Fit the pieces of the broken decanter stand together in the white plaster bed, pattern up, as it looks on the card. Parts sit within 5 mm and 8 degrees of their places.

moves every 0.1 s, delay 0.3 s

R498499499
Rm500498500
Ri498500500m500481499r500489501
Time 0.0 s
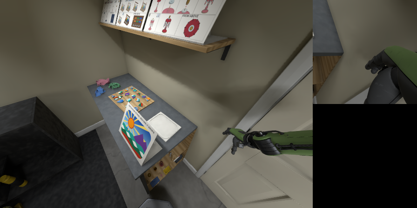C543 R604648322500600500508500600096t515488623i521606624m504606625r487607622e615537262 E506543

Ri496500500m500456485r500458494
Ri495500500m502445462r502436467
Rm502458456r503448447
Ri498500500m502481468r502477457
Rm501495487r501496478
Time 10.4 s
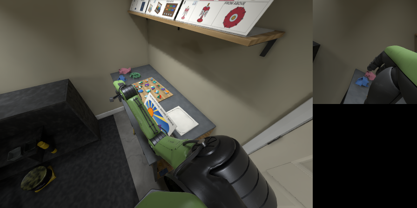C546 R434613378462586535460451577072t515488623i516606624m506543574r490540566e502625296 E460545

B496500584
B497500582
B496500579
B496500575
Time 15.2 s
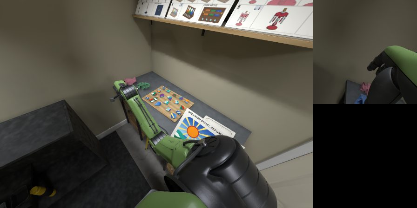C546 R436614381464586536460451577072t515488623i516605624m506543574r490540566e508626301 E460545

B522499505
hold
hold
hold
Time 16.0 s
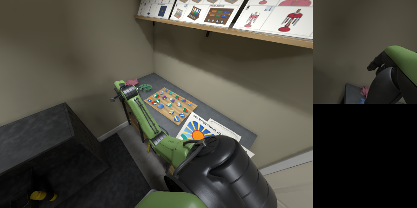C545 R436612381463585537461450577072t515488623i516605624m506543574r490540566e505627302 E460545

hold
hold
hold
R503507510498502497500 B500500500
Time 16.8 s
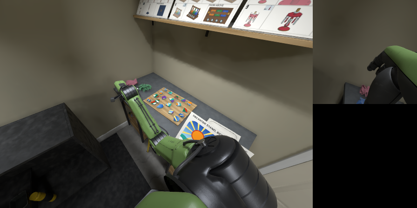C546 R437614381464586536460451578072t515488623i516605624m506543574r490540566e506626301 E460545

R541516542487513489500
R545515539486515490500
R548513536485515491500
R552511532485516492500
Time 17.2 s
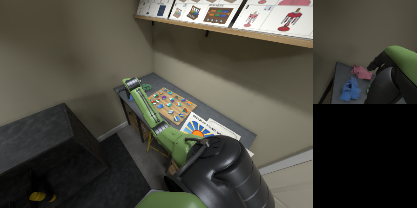C546 R448620396481594527466468588072t515488623i516605624m506543574r490540566e508618312 E460545

R556510528485516493500
R558509522486517494500
R560507518486517495500
R561505512485517496500
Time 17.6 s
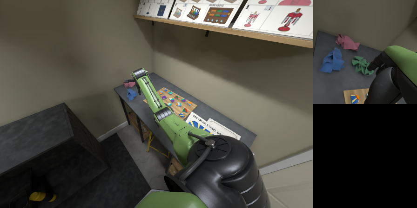C546 R468626411498600509483491598072t515488623i516606624m506543574r490540566e511605324 E460545

R562503507485518498500
R557502502487516499500
R550502499489514500500
R538501496492511500500
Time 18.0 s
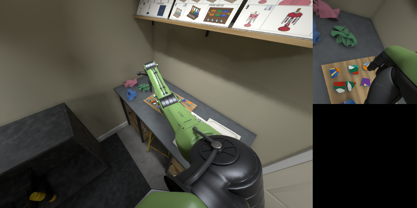C546 R493629419504599487507513599072t515488623i516606624m506543574r490540566e516591333 E460545

R527500495495508500500
R514500496497504500500
R505501498
hold
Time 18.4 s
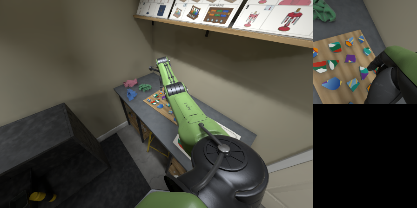C546 R513629419500595470527529592072t515488623i516606624m506543574r490540566e522579338 E460545

hold
hold
hold
R498501499
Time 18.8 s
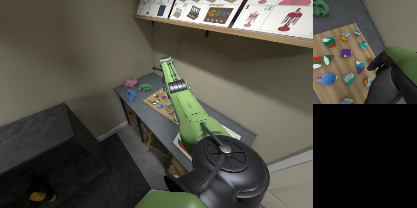C546 R517629419499595468530531590072t515488623i516605624m506543574r490540566e524577339 E460545

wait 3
R508500497500505499500
R519499495499510499500
R532498494499515498500
R539497492499518498500
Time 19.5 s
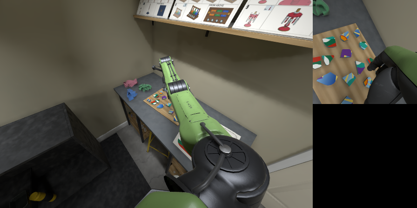C546 R517629419499595468530531590072t515488623i516605624m506543574r490540566e524578339 E460545

R544496490499520497500
R545496488499521497500
R542496488499520496500
R536496488499517496500
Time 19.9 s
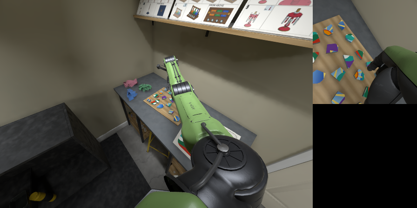C546 R529628417495594467547531583072t515488623i516605624m506543574r490540566e530580339 E460545

R527496490500513497500
R519497492500510497500
R510499494
R503500497500502499500
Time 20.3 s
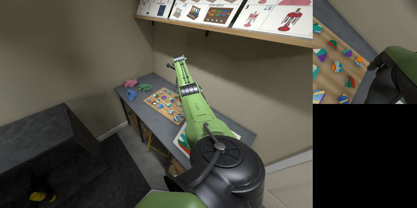C546 R546626413490594469569529566072t515488623i516605624m506543574r490540566e539581338 E460545

hold
hold
hold
hold
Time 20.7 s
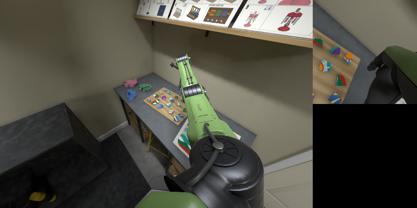C546 R552625412490595470576527559072t515488623i516605624m506543574r490540566e542582337 E460545

hold
R498501498
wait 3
R494504498501504500500
R488508498502509501500
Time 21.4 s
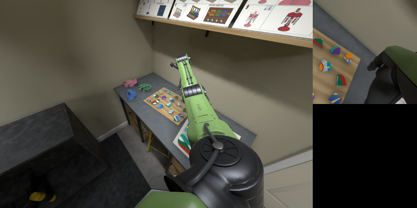C546 R551625412490595470576527559072t515488623i516605624m506543574r490540566e542582337 E460545

R480513497504513501500
R476515496505517500500
R473518495506519500500
R472518494507520501500
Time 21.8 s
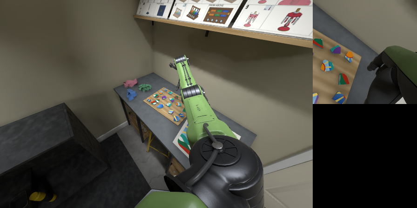C546 R548627412486595473580527553072t515488623i516606624m506543574r490540566e541583337 E460545

R471518494507520501500
R472518493507521501500
R472518492507521502500
R472517491507520502500
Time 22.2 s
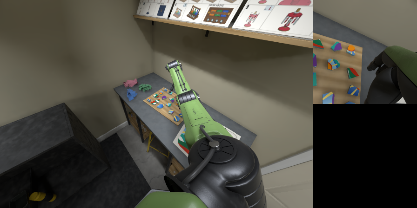C546 R537634410480597486592524532072t515488623i516605624m506543574r490540566e537590335 E460545

R475515491507518501500
R478513492506516501500
R482511493505513501500
R486508495504509501500
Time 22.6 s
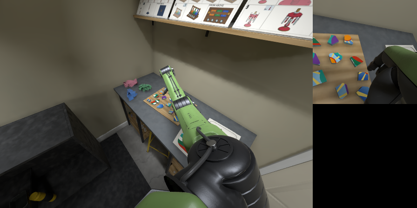C546 R526641407475597503597524508072t515488623i516605624m506543574r490540566e532597332 E460545

R492505497
R497502499500502500500
R499501500
R499500501500500500500
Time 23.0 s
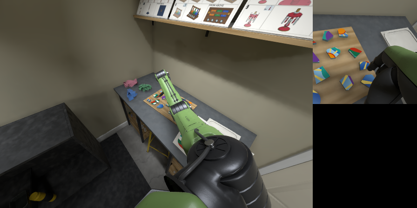C546 R520644405475596513596526493072t515488623i516605624m506543574r490540566e530602330 E460545

R497501502
R491501508504499502500
R484502517509497504500
R476502527514496506500
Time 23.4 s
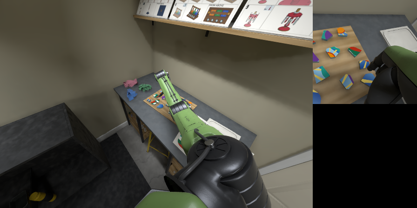C546 R520644405475596513596526493072t515488623i516605624m506543574r490540566e529602329 E460545

R470503533517495508500
R468502533517495509500
R470500529516496508500
R476500522513497507500
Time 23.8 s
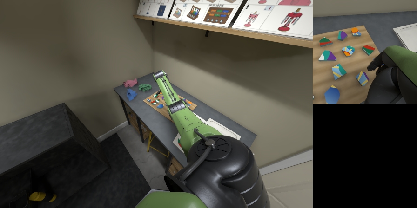C546 R513645413467591525594534501072t515488623i516605624m506543574r490540566e527601330 E460545

R482500516510498505500
R489500509506499503500
hold
hold
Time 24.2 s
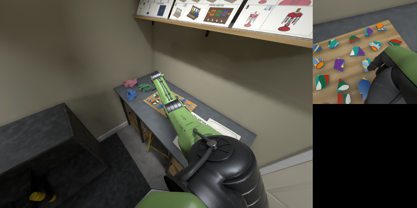C546 R502645424456580540590543513072t515488623i516605624m506543574r490540566e523600330 E460545

hold
hold
hold
R499501501
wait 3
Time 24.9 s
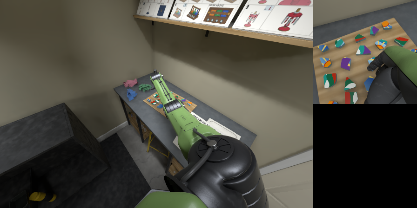C546 R500644426454578542589544515072t515488623i516605624m506543574r490540566e522600330 E460545

R505504505501501501500
R511508510503503501500
R514509512504504502500
R513508510504503501500
R507504505502502501500
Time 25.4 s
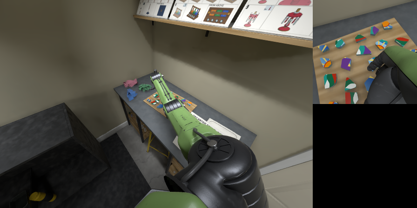C546 R501645427454578543588544515072t515488623i516605624m506543574r490540566e522599330 E460545

R502502501
hold
hold
R509504498499497496500t500504501i500496501
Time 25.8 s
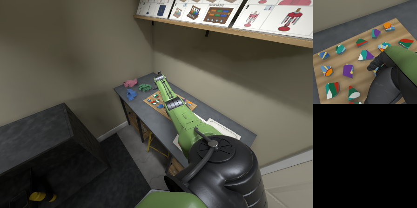C546 R506648431454575548588545513072t515488623i516606624m506543574r490540566e523597331 E460545

R522507497497494492500t500512501i500489501
R535511496495491488500t500511501i500489501
R544512494494489486500t500513500i500486500
R550514492492487484500t500511500i500494500
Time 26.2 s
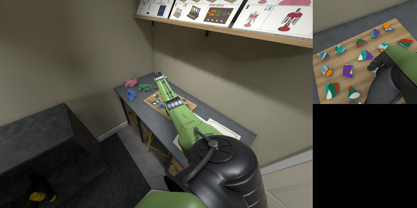C546 R508648431455576547589544514070t515488623i516604624m506543574r490540566e524597332 E460545

R551513490491486483500t500506500i500494500
R553512488491485483500t500503500
R553511487491485483500t500510500i500488500m500500499r500500499
R553509486490485483500t500502500i500497500m500500501r500500501
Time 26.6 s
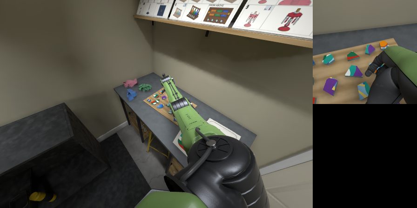C546 R525653428464587535593528525047t515504624i516589625m506543574r490540566e531598332 E460545

R551509484489486484500t500511500i500489500m500500499r500500499
R546507485489487485500t500497500i500504500m500500501r500500501
R540506486490489487500
R532504488492491490500
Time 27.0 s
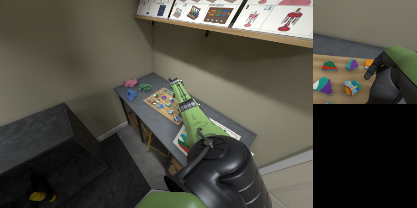C546 R548658423482597517590510542035t515512624i516581625m506543574r490540566e541599330 E460545

R523502491494494493500
R512501495497497496500
R503501497499499498500
hold
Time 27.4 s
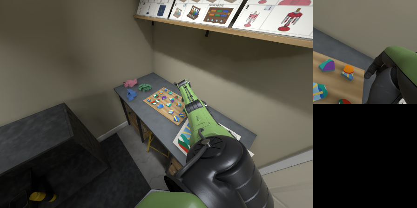C546 R566660418498600501583501556038t515510624i516584625m506543574r490540566e548599329 E460545

hold
B501500500
B506500500
B516500500
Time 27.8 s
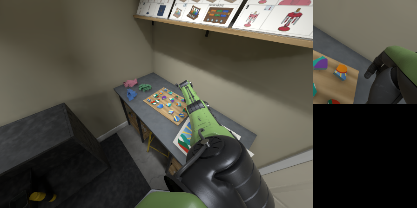C546 R570660417502600499581499558039t515509624i516584625m506543575r490540567e550599329 E460545

R498501501 B529500499
B541500499
B551500498
B559500498
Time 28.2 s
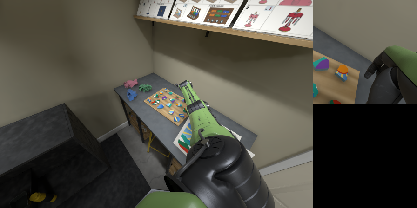C545 R569660417502600499581499558039t515509624i516584625m506543575r490540567e549599330 E460545

B565500498
B569500499
B569500499
B567500499
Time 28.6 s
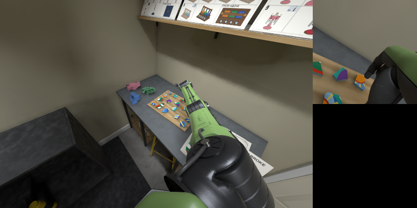C546 R570660417502600499581499558039t515509624i516584625m506543575r490540567e550599329 E460545

B564500499
B558500499
B550500499
B539500500
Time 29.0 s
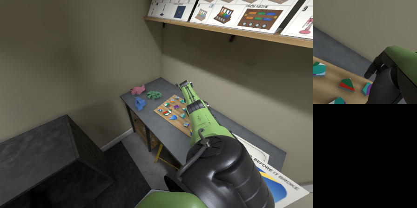C546 R570660416502600499581499558039t515509624i516584625m506543575r490540567e550599328 E460545

B528500500
B515500500
B505500496
B500500483
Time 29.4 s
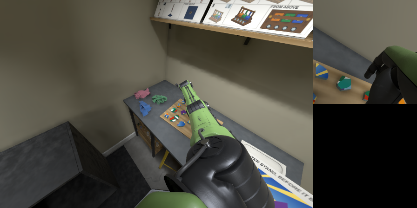C546 R570661416502600498581499558039t515509624i516584625m506543575r490540567e551599327 E460545

B499500464
R502499497 B500500446
R502498493 B500500437
B500500436
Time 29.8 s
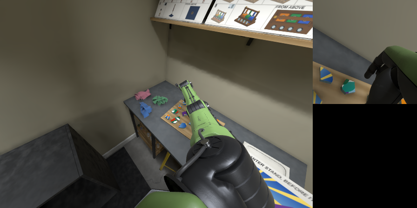C546 R570660416502600498581499558039t515509624i516584625m506543575r490540567e550599328 E460545

B500500444
R499490481 B500500458
R498495486 B500500478
R499498489
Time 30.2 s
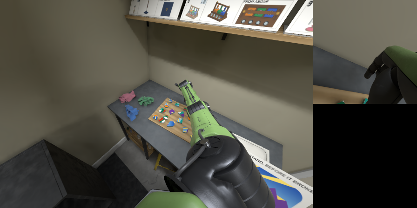C547 R568662414502600498581499558039t515509624i516584625m506543575r490540567e549599320 E460545

R499497488
hold
hold
hold
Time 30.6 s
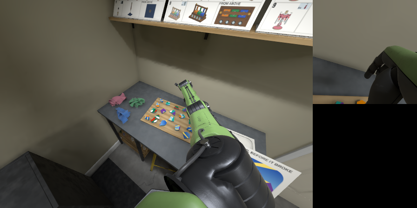C546 R568661415502600498581499558039t515509624i516584625m506543575r490540567e549599323 E460545

hold
hold
R502497486
R501501485e497501504
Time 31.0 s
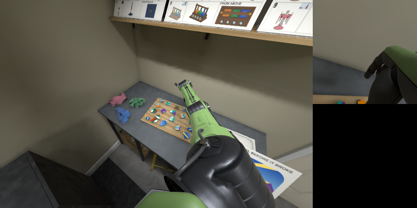C546 R568661415502600499581499558039t515509624i516584625m506543575r490540567e549600323 E460545

R501509485e497510504
R501518485e497518504
R502523487e497520503
R502525487e496520503
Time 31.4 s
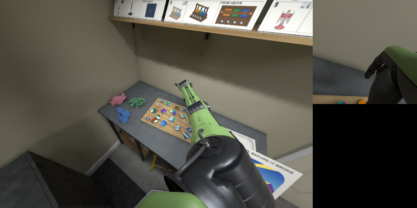C546 R568661415502600498581499558039t515509624i516584625m506543575r490540567e549599322 E460545

R501522486e496519503
R500517486e498519503
R501509486e499515503
hold
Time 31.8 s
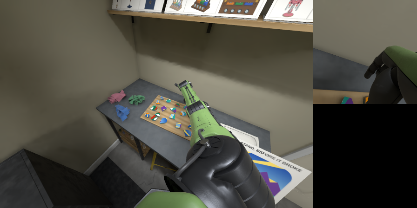C546 R568662415502600498581499558039t515509624i516584625m506543575r490540567e549599323 E460545

hold
hold
hold
hold
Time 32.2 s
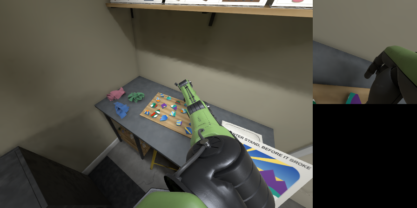C546 R568661415502600498581499558039t515509624i516584625m506543575r490540567e550599323 E460545

R500503483499499500500
R500509481
R500512479499499500500
R501510480
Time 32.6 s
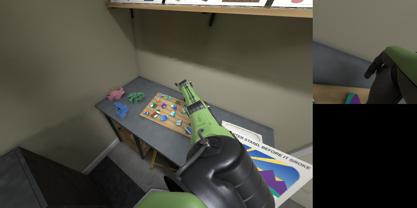C546 R568661415502600499581499558039t515509624i516584625m506543575r490540567e550599323 E460545

R501507481
R501505483
R501504484
R501504485501500501500
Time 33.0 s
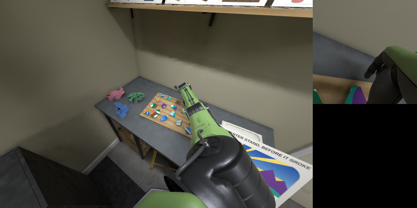C546 R568667412503600497581500559039t515509624i516584625m506543575r490540567e549602322 E460545

R501504486
R501503487502499501500
R501501487
R501499486501500501500
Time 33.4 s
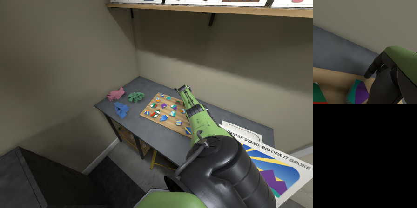C546 R568671411502600497581500559039t515509624i516584625m506543575r490540567e549603321 E460545

hold
R501495487
hold
hold
